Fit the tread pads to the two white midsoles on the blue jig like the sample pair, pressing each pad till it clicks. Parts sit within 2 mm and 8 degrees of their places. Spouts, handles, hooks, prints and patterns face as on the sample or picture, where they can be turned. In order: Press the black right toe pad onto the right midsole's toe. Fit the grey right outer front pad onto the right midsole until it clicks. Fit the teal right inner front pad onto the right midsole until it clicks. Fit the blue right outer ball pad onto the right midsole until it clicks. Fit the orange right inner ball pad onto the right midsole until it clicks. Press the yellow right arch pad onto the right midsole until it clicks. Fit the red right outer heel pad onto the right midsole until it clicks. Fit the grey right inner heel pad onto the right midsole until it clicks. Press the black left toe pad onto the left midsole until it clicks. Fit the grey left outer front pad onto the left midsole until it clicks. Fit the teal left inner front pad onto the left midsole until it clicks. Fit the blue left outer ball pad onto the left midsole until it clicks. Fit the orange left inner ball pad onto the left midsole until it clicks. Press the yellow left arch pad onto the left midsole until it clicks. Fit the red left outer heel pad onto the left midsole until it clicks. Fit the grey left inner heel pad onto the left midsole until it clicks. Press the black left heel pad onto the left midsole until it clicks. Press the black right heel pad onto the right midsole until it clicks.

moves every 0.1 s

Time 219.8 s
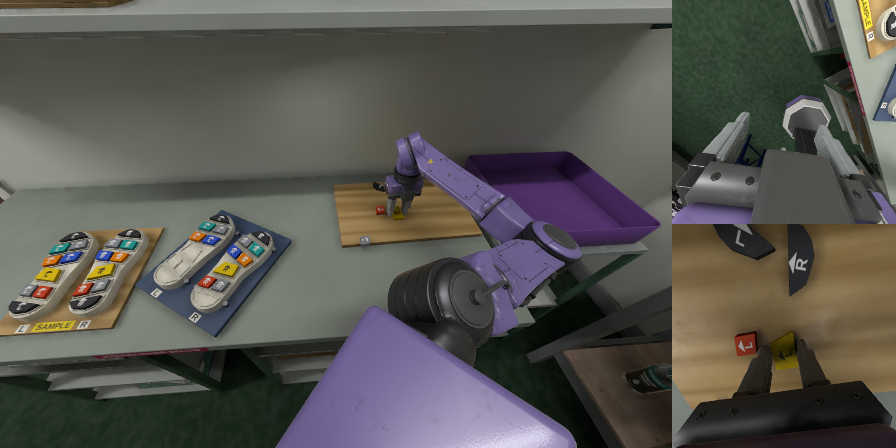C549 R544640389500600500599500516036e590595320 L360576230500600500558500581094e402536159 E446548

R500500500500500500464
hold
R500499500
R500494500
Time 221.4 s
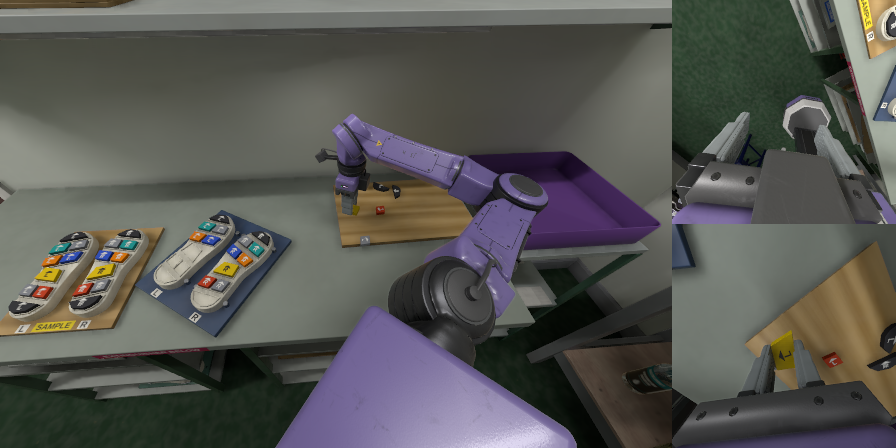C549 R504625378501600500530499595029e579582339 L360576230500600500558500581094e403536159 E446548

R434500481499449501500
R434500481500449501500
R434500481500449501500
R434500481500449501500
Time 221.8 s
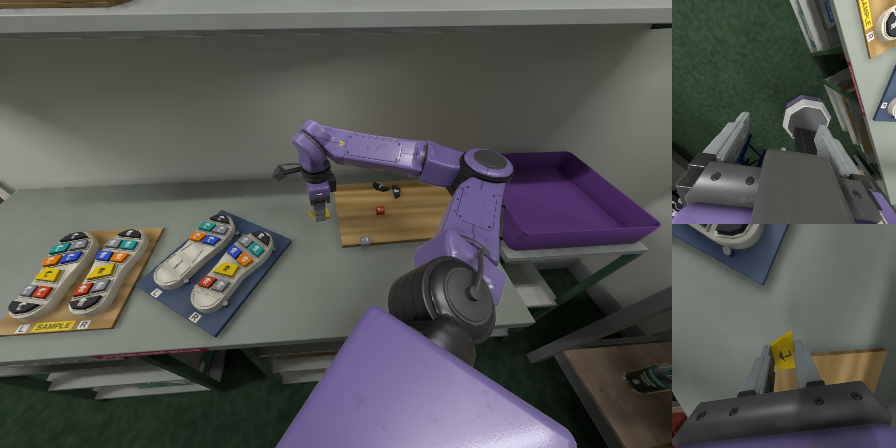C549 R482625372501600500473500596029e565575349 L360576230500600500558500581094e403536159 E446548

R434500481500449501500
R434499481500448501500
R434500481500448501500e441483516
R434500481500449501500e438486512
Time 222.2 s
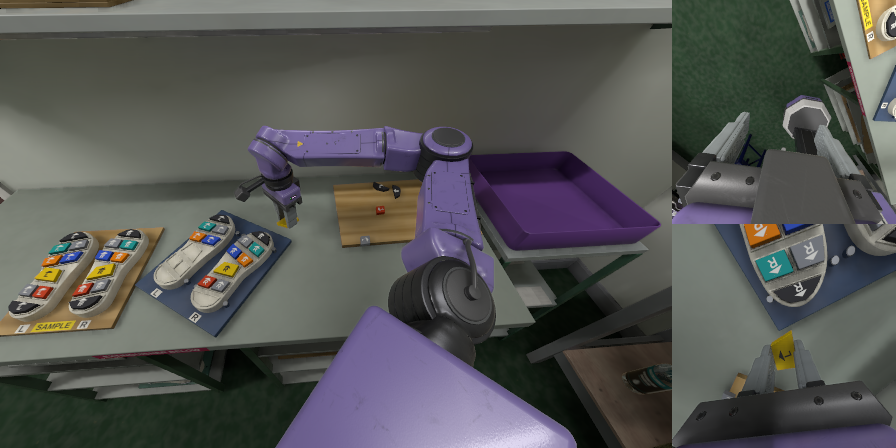C549 R461625365501600500425500566029e547568357 L360575230500600500558500581094e403536159 E446548

R433500481500449501500e436489508
R433499482500449501500
R433499482500449501500
R434500482500449501500
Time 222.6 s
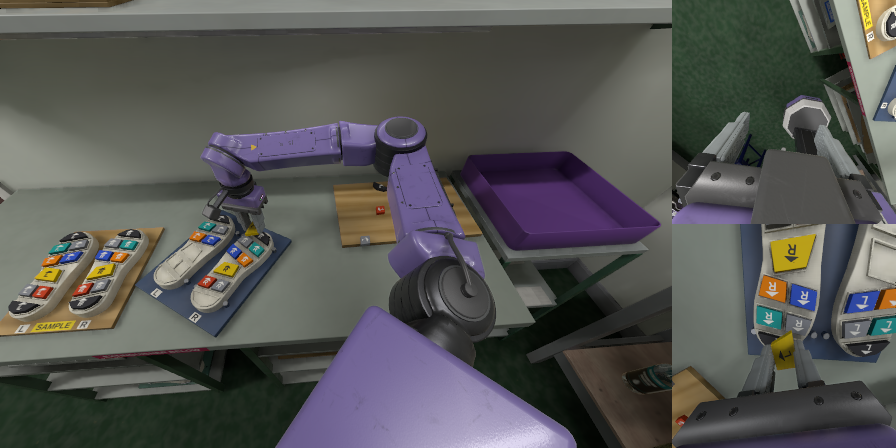C549 R440625359501600500401501514029e526565358 L360576230500600500558500581094e403536159 E446548

R433499481500449501500
R433500482500448501500
R434500482500449501500
R437500483500451501500
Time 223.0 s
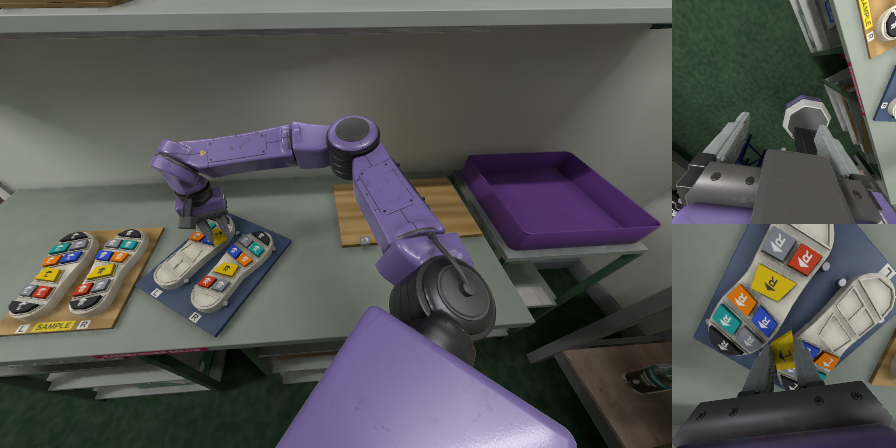C549 R419625353501600499409500458029e505562354 L360576230500600500558500581094e403536159 E446548

R442499484501455501500
R452501487501463501500
R463503490501471501500
R476506495500482501500
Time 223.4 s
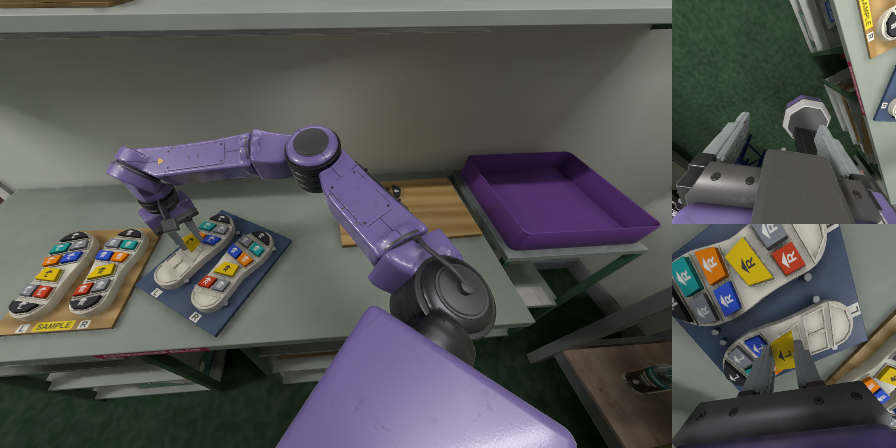C549 R404626349501600500434500425029e488563345 L360576230500600500558500581094e403536159 E446548

R487509498500490501500
R495510500
R498508501
R499505501
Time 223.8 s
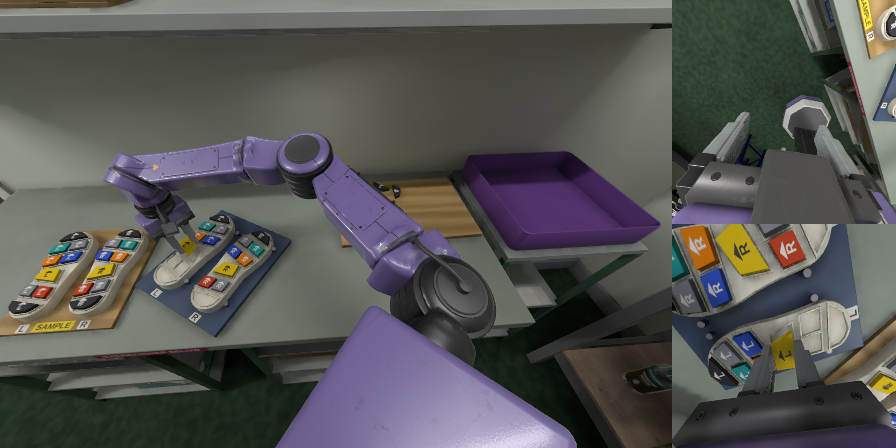C549 R401629348500600500438500421029e485564343 L360576230500600500558500581094e403536159 E446548

R500503500
hold
hold
hold
R502501500
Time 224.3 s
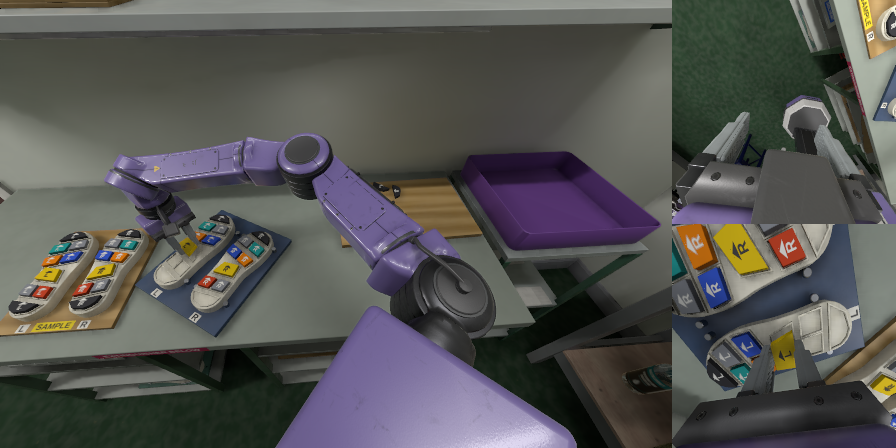C549 R401630348500600500438500421030e485565343 L360576230500600500558500581094e403536159 E446548

R503502499
R503503499500501500500
R502505500
R501507500
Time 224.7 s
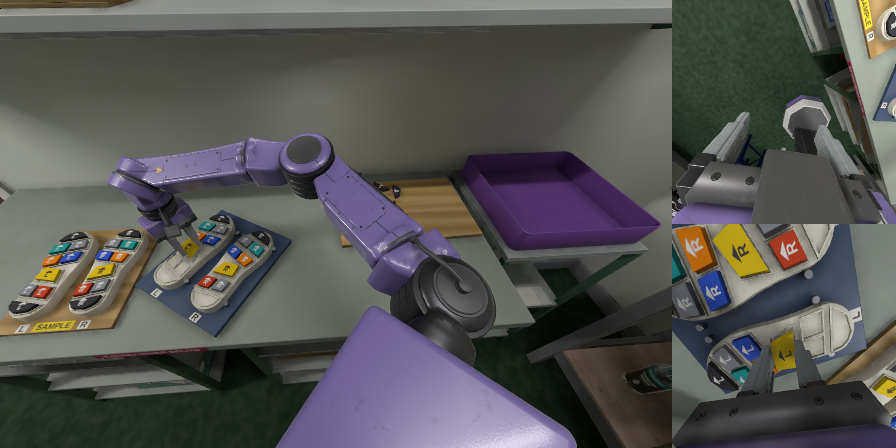C549 R402631348500600500437500422030e485565344 L360576230500600500558500581094e403536159 E446548

R501510500
R500511500
R500511500
R499512501
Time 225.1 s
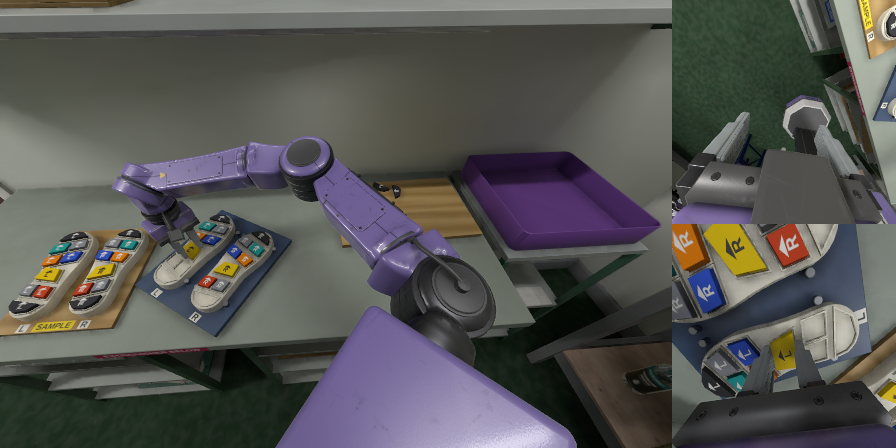C549 R402634348500600500437500422030e485567344 L360576230500600500558500581094e403536159 E446548

R500514501
R500518501
R500520502
R500520502
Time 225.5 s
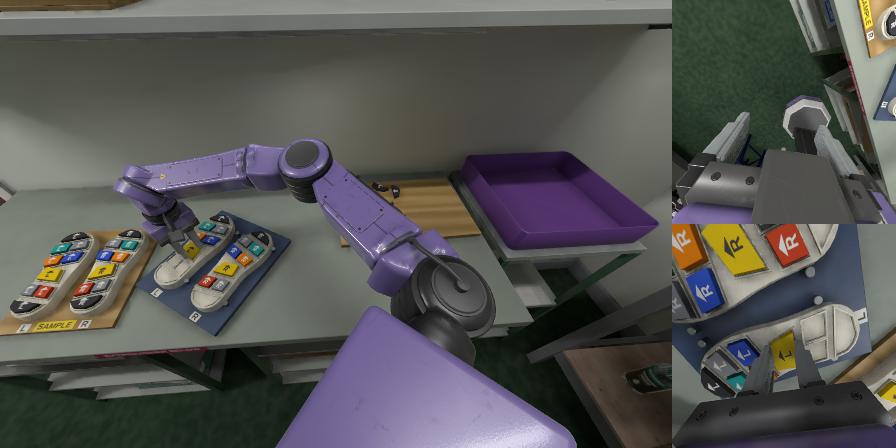C548 R401634349499600500437500422030e484567345 L360575230500600501558500581094e402536160 E446548

hold
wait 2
R501511501
R501504500
R501501500
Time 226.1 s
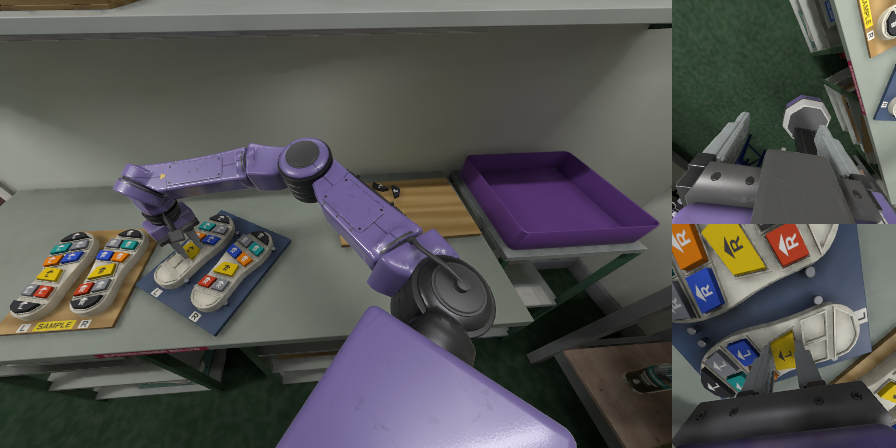C548 R401634349499600500437500422030e484567345 L360575230500600501558500581094e402536160 E446548

R501500500500500499510
R501500500500500500504
R501499500
hold
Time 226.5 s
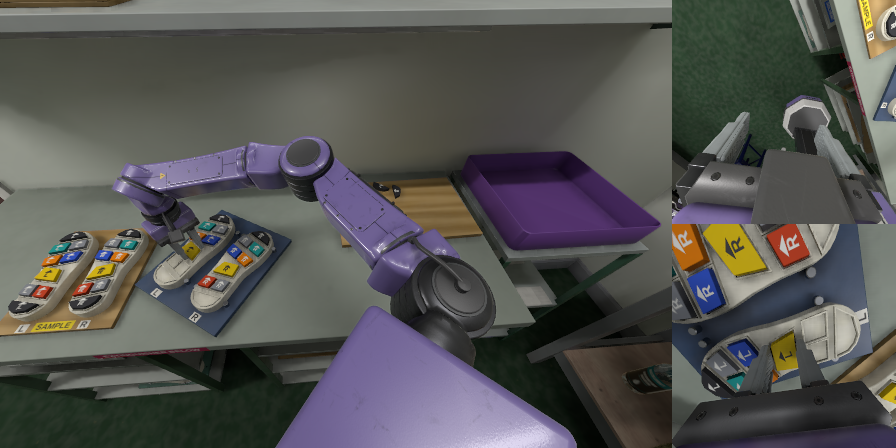C549 R402634348500600500437500422034e485567344 L360575230500600500558500581094e403536159 E446548

hold
R500496500
R501491500
R505482501500501500500
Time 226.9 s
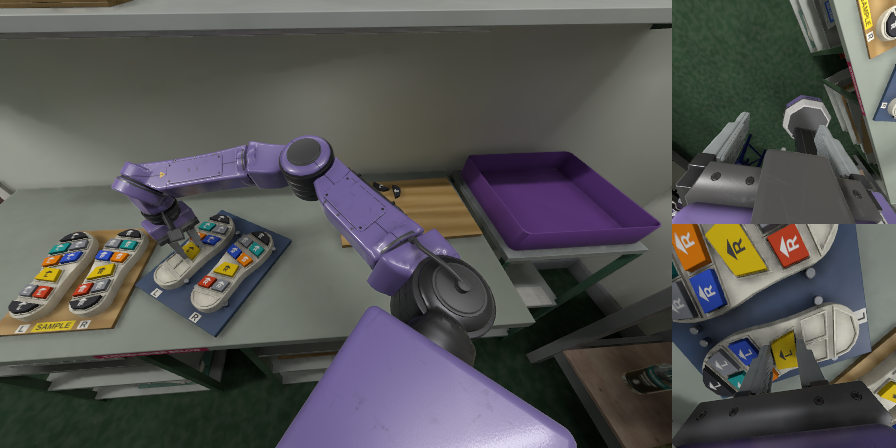C549 R402633348500600500437500422034e485566344 L360575230500600500558500581094e403536159 E446548

R511476504500502500500
R527477510500506500500e528489516
R544484515500509500506
R563492522500513500500
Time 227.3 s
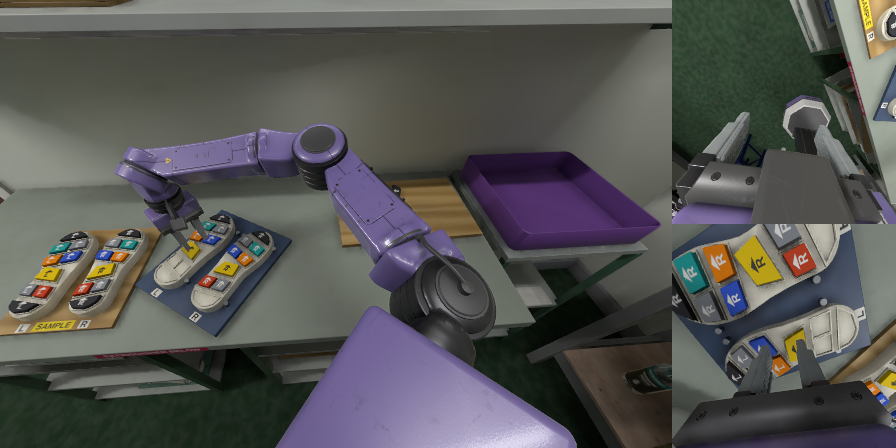C549 R409626351500600500433500425040e493562349 L360575230500600501558499581094e403536160 E446548

R575497526500515500500
R582499528499517499500
R584500528499517499500
R585500528499518499500
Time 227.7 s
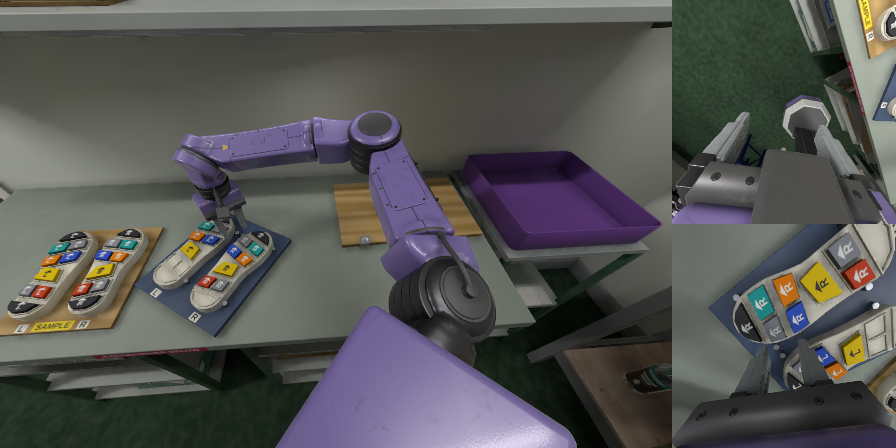C549 R433624359499600500421500438040e517561357 L360575230500600500558500581094e403535159 E446548

R585501528500518499500
R585501528500518499500
R585501528500517499500
R585501528499517499500
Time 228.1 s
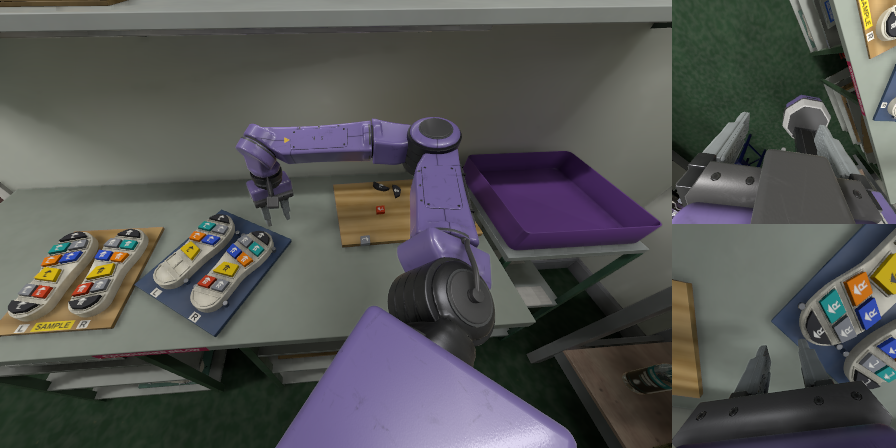C549 R460624368499600500411499455040e544565357 L360575230500600500558500581094e403535159 E446548

R585501528499517499500
R585501528499518499500
R585501528500518499500
R584501528500518499500e552535465
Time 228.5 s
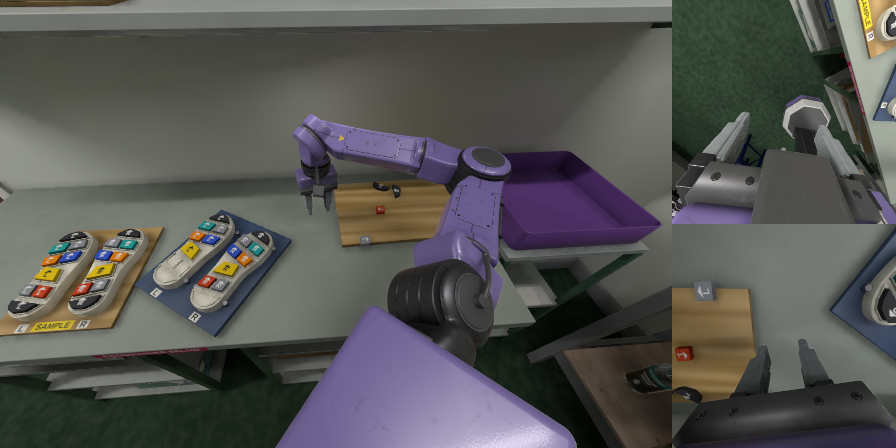C549 R488624378499600500404499473040e567576349 L360575230500600500558500581094e403535159 E446548

R584501528500518499500e544529464
R583502528500517498500
R580503527500517498500e533513466
R571509524500514498500e527504471
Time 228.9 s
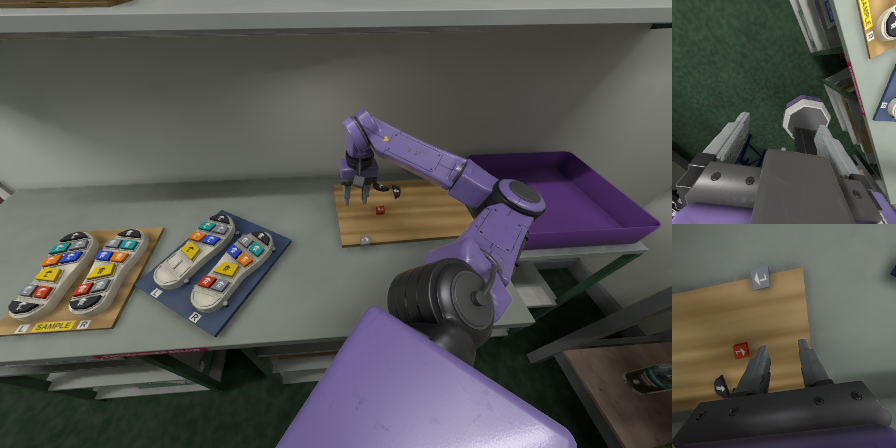C549 R514625386499600500400499492040e580585337 L360575230500600500558500581094e402536159 E446548

R560515520500512499500e521500476
R544520515500509499500
R529521510500506499500
R516519506
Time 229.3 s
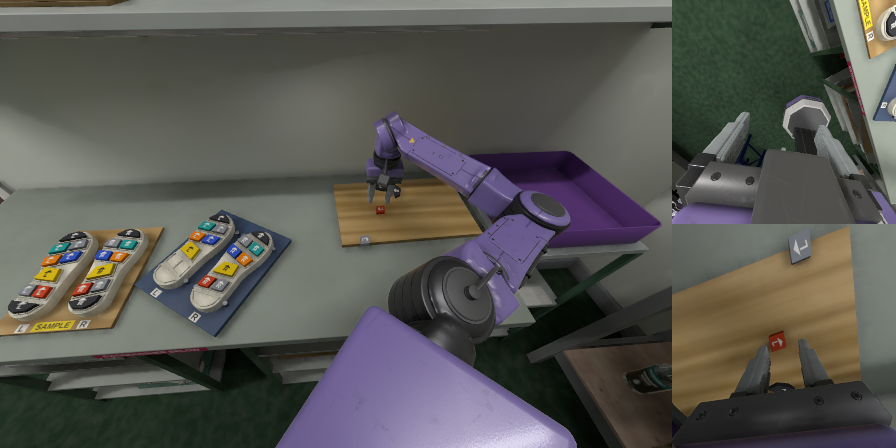C549 R530630392499600500400499503040e586586330 L360575230500600500558500581094e402535159 E446548

R507515503
R503510501
hold
hold
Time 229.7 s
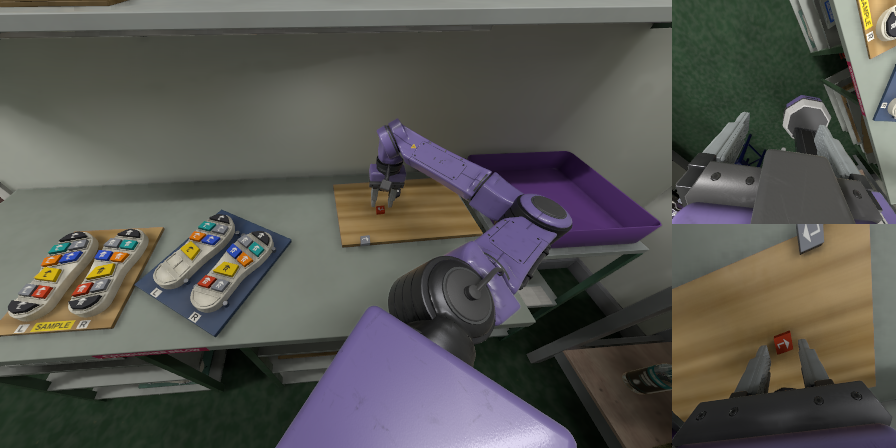C549 R532634393500600500400500504040e587586329 L360575230500600500558500581094e403535159 E446548

hold
hold
R500504500
R501508499
R502513499
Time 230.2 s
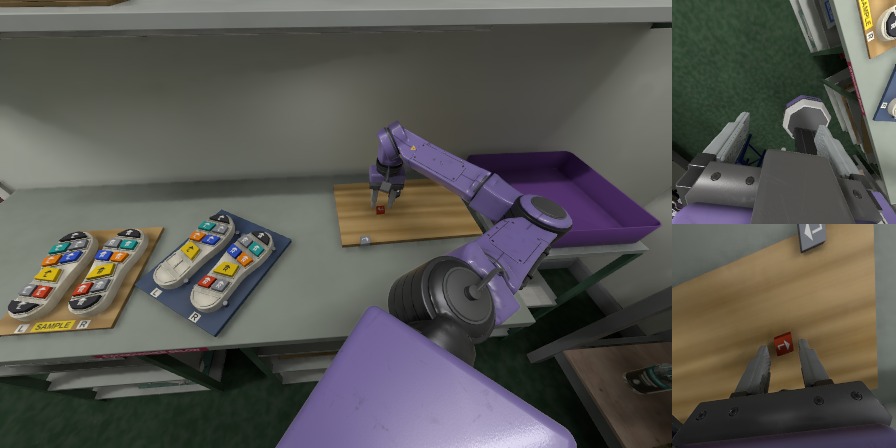C549 R532636393500600500400500504040e587587329 L360575230500600500558500581094e403535159 E446548

R502514499
R501512500
R500509500500501500491
R500505500
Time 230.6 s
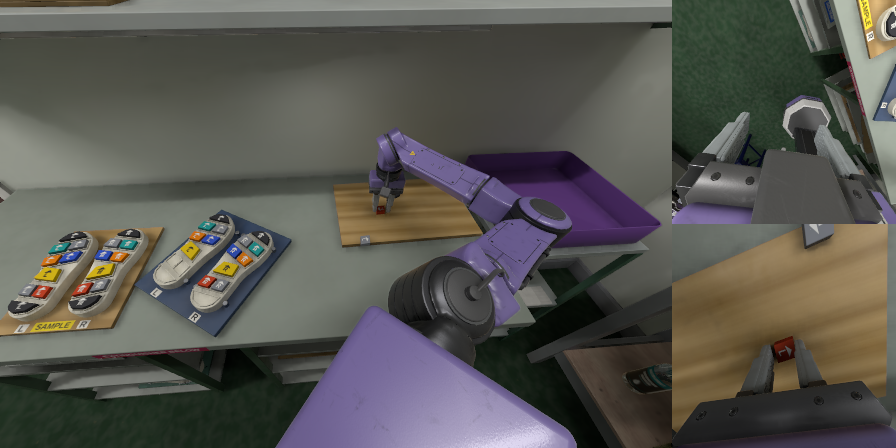C549 R532640393500600500400500505031e587588329 L360575230500600500558500581094e403535159 E446548

R500502500500501500469
R500501500500500500500
R500500500
R500497500
R500492499
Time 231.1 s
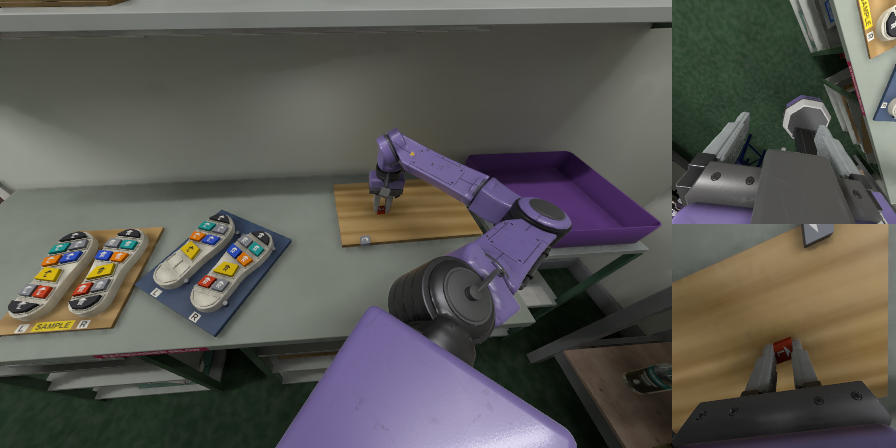C549 R532640393500600500400500505024e587588329 L360575230500600500558500581094e403535159 E446548

R497480498500501500500
R492469496500504500500
R478463490500510500500
R462464484500518500500
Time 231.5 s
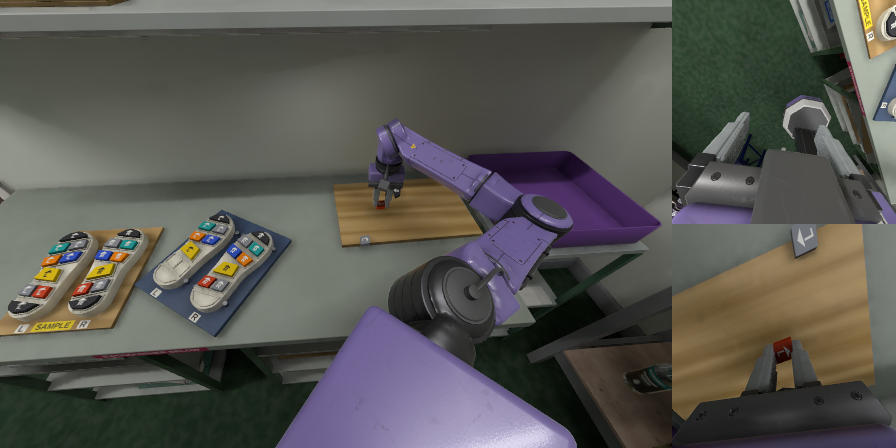C549 R530632391500600500400500509024e586586330 L360575230500600500558500581094e402535159 E446548

R444473477500526500500
R432484472500532500500
R424493468500535500500
R422498466500537500500
